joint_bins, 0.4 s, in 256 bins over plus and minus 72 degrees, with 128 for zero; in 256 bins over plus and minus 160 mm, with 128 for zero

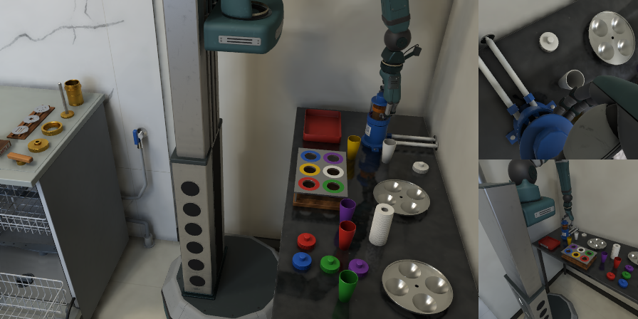R joints -13 59 105 16 90, 497 138 1021, -14 58 -80, 18 -78 -60, 67, tips 16 6 125, 21 87 125, 4 88 125. Torso joints 964. Camera 242 -1271 1766, -13 80 -58, 99 16 0

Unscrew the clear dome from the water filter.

127 132 114 138 40 139 128 130 128 128 127 128 128 128 128 128
